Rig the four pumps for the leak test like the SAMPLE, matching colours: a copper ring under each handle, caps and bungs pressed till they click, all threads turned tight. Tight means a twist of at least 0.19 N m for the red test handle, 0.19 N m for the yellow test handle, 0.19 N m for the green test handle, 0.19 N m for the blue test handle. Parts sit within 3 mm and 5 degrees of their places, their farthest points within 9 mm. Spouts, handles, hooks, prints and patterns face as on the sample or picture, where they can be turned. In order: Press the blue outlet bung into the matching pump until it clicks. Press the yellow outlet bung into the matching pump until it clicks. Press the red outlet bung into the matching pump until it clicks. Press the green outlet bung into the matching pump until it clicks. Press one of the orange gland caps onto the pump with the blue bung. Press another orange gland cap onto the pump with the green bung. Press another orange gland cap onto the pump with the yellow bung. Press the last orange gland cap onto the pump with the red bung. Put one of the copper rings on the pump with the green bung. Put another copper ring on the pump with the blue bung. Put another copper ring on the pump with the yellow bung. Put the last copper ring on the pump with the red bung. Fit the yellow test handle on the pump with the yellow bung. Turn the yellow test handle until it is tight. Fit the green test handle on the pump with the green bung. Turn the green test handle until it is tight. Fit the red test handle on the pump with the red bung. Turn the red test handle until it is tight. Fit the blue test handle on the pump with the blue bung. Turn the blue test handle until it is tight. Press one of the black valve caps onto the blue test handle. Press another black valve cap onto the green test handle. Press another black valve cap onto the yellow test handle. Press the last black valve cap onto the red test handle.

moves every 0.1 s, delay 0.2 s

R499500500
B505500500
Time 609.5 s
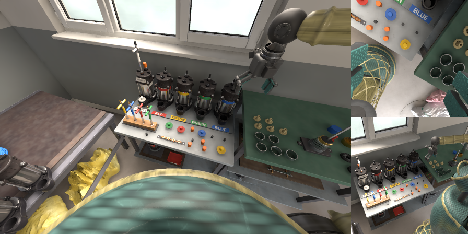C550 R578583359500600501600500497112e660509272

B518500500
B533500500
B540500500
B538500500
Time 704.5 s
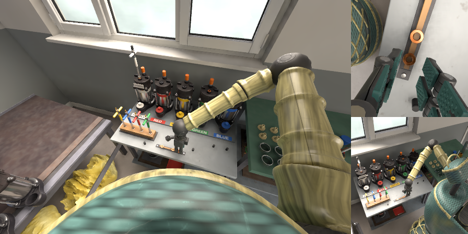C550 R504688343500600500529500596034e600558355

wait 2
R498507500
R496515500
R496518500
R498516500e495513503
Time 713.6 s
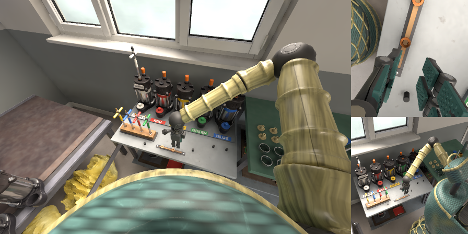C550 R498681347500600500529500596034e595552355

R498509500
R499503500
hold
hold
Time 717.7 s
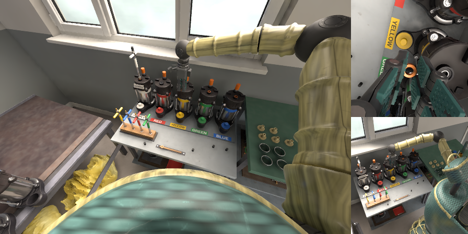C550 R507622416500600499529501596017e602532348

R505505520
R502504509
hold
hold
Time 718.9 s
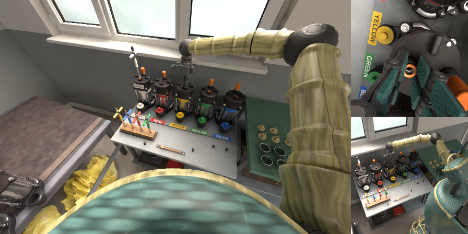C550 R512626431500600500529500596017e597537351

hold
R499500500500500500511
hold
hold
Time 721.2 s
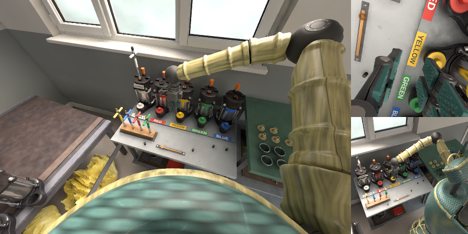C550 R495641390500600500529500596034e597535351

R479540459e476518512
R480541461e474521512
R481545462e472524512
R482546465e472528512
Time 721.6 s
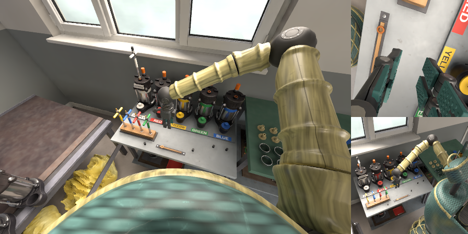C550 R484661369500600500529500596034e587541356

R487543473e476529510
R491538481e481526507
R495529489e487521504
R497519495e493515502
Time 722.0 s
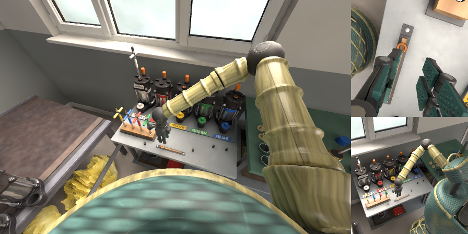C550 R477680355500600500529500596034e575553361

R500509499e498508501
hold
hold
hold
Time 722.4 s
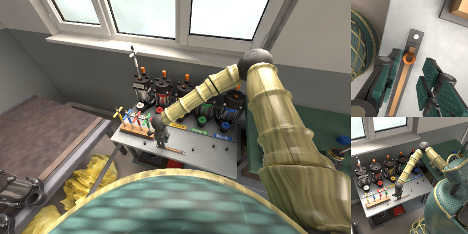C550 R475689351500600500529500596034e571558362

R497507500
R494514500
R494517500
R497515500e495514501
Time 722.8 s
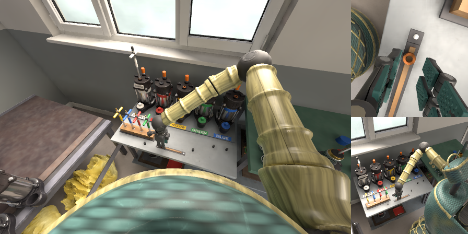C550 R475690352500600500529500596034e571559362

R500510500
R500503500
hold
R499500499500500500480
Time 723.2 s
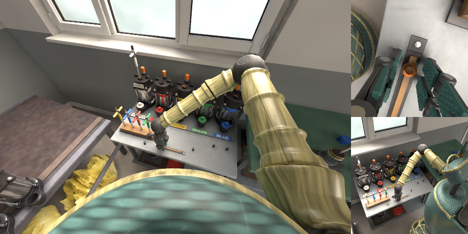C550 R474695351500600500529500596034e568563363

R500500500
hold
hold
hold
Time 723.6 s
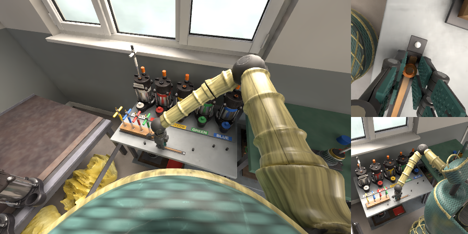C550 R474695351500600500529500596017e568563363

hold
R500492500
R500483500
R500471502e505480497
R499461505e510475496
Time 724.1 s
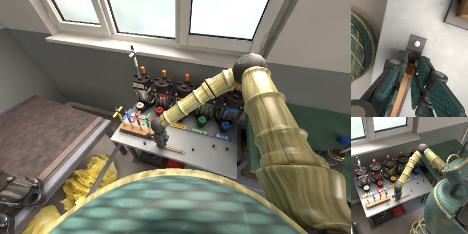C550 R474693352500600500529500596017e568562363

R498453514e512469494
R497449521e512469493
R497450529e512473493
R496452536e510475493
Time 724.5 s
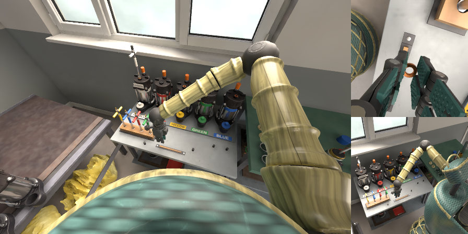C550 R473675356500600500529500596017e572551361

R496456540e507481494
R495458543e506484495
R495461545e502488497
R495464546e498491498
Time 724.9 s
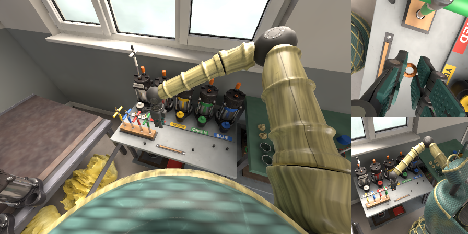C550 R472657369500600500529500596017e577540358

R495465549e495494499
R495466550e493496500
R495468549e490497501
R496469551e487498502
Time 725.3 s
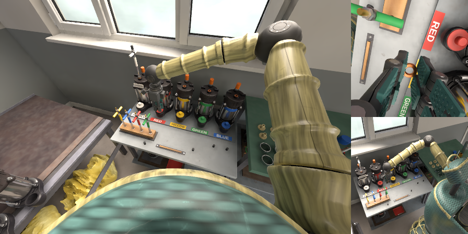C550 R470639392500600499529501596017e576536357

R497471552e484501503
R498473554e481504504
R499478554e478505504
R500483554e476507504
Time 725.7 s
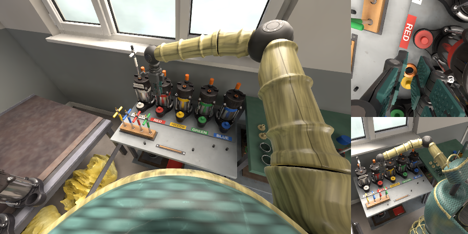C550 R468626414500600499529501596017e571536358

R503491548e477511505
R504498541e479514505
R504503529e486514504
R504506518e492509502
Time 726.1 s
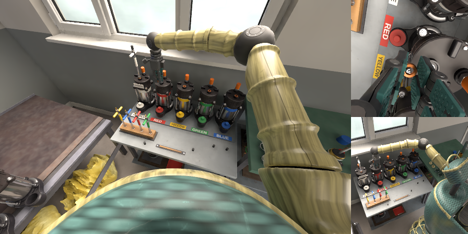C550 R469619434500600499529501596017e561540360

R503505509e496504501
hold
hold
hold
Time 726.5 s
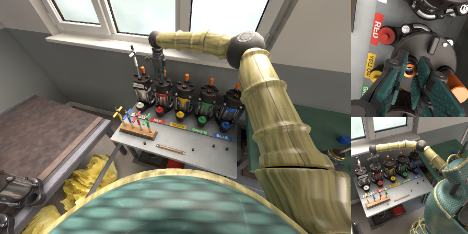C550 R471621444500600499529501596017e556544361

R501504499
R502509499
R502510500
R502508500
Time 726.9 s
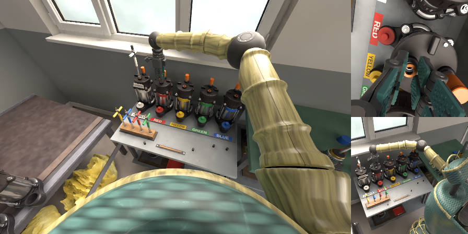C550 R471621443500600500529500596017e557544361

R501507499
R500506499
R500504500
hold
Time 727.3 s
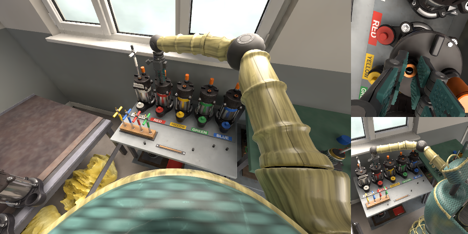C550 R471626443500600500529500596017e557546361

R500500500
hold
R500500500500500500511
hold
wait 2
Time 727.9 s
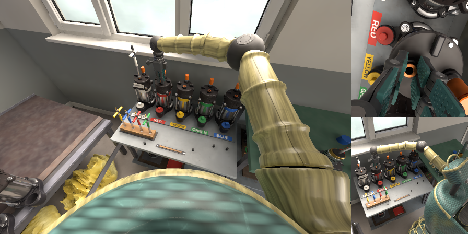C550 R471626443500600500529500596018e557546361

hold
hold
R499493497
R498486494500499500512e505493498
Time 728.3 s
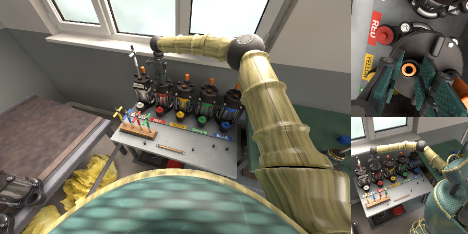C550 R471626443500600500529500596028e557546361

R493479485500496500500e506488497
R486477475500491500500e505483496
R476478467500486500500e500482496
R466482462500481500500e493486497
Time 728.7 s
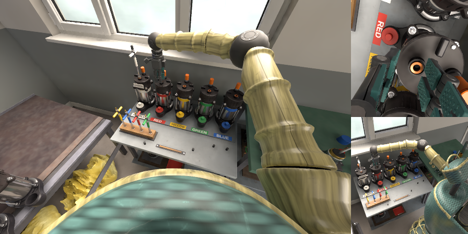C550 R469620439500600500525500597040e559543361

R458487460500474500500e485490498
R454494461500468500500e480498500
R450500463499463500500e473504501
R450504466499460500500e469509502
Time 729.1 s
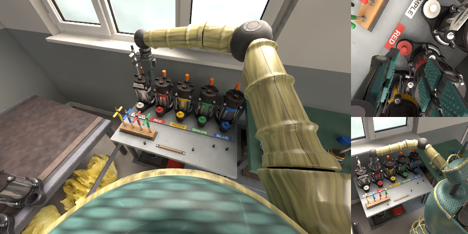C550 R454613423500600501492499600040e557536359

R449507467500458500500e467510501
R449509468500459500500e464512500
R448512468500463500500e462514499
R449516469500467500500e461516498
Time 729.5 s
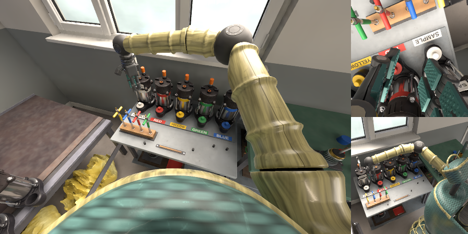C550 R432615408500600500437500577040e544539360

R452521471500473500500e462519497
R457526474500478501500
R468531480500485501500
R480532487500491500500
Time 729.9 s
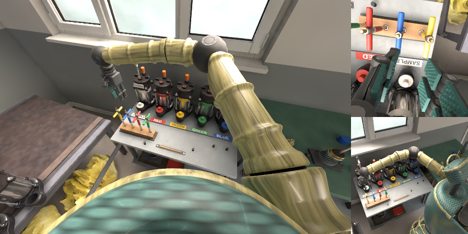C550 R411623395501600500409500541040e527546359

R491527494500496500500e491518500
R498520498e499513501
R501510500500500501500
R500503500
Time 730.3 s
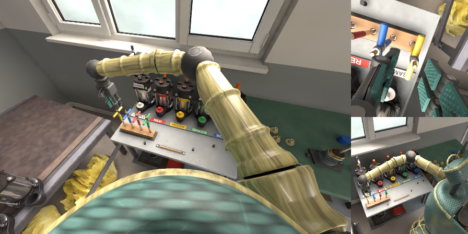C550 R403634390501600500404501529040e517554358

hold
hold
R496507502
R493516503
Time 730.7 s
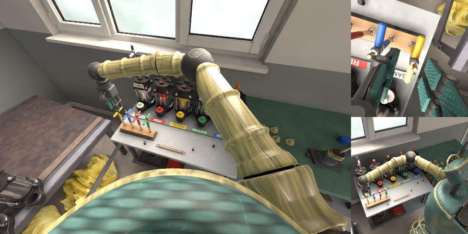C550 R403637390500600500404500529040e517556358

R493525501
R497528500e496517500
R500526500e497518501
R501520501e498514501
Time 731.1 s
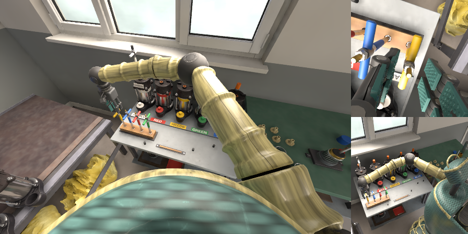C550 R401645391500600500404500529040e514559357

R500511500e500506500
hold
hold
hold
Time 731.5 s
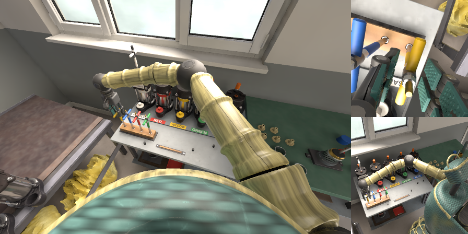C550 R401652391500600500404500529040e513565358

R500500500500500500467
hold
hold
hold
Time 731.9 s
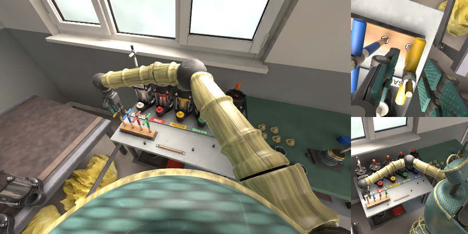C550 R401652391500600500404500529036e513565358

hold
hold
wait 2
R500491500
R500482500
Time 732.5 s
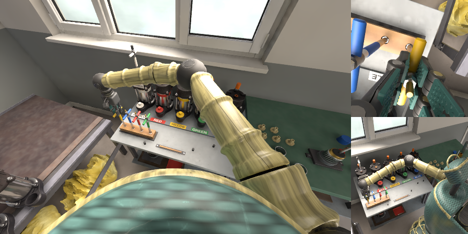C550 R401652391500600500404500529012e513565358

R500473499
R500467499e503485500
R500461500e505481499
R501458500e503479499
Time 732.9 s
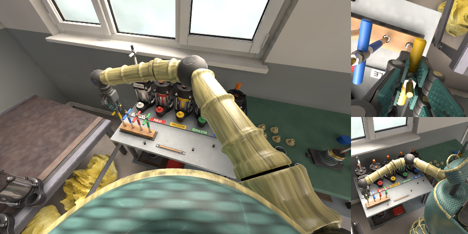C550 R401647391500600500404500529012e514560357

R502449500e504474498
R503441501e506469496
R507438502e508467496
R511439502e512468496
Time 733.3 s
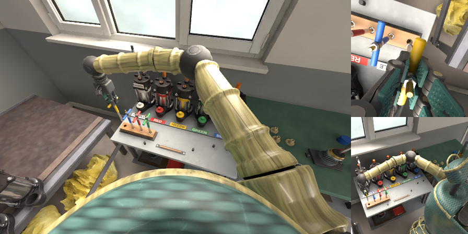C550 R401627391500600500404500529012e516551357

R518440504e516469497
R523443506e520471497
R530445508e526472498
R537451509e532474498
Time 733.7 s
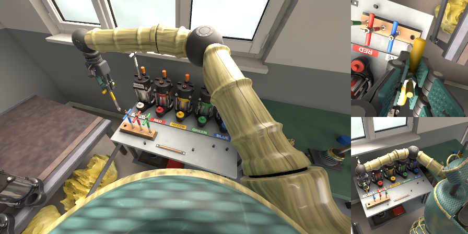C550 R406601392500600500404500529012e521537355

R544459510e538479499
R550465512e543483500
R554473513e547487500
R557481514e549491499
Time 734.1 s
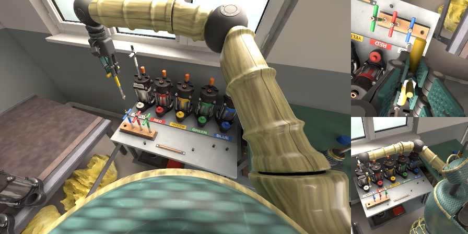C550 R419582395500600500404500529012e535526354

R560489514e551496499
R561494515e552499498
R560498515e551502497
R561501515e550504495
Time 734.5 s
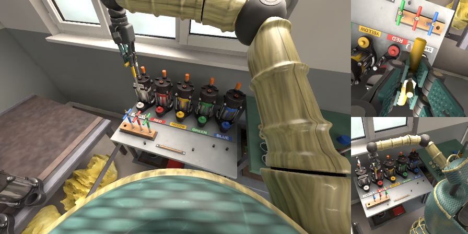C550 R446571401500600500404500529012e557522354

R560502516e547505494
R560502518e544506493
R559503519e541507492
R558505521e539508491
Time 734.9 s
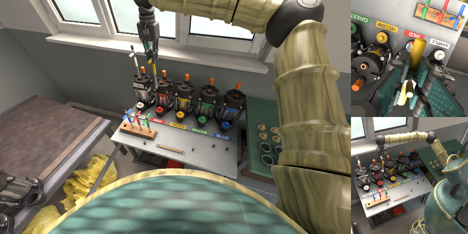C550 R472571408500600500404500529012e579523352

R556507524e534509492
R552508526e528510494
R542510527e519511497
R532510527
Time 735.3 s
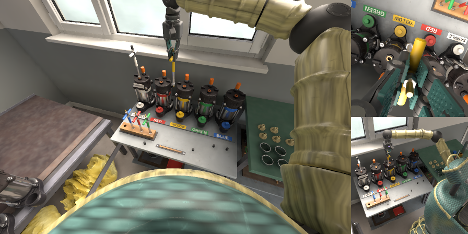C550 R497573417500600500404500529012e595527348

R519510522
R510507516
R503503508
hold
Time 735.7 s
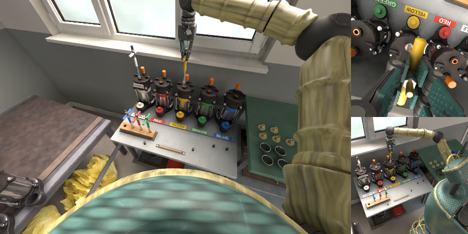C550 R512578428500600500404500529012e601531347

hold
hold
hold
R498504500
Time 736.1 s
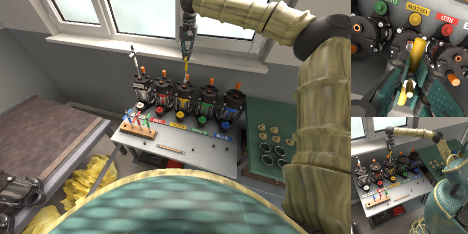C550 R513579431500600500404500529012e601531348

R497509500
R498510500
R499508500e501507502
R500508500
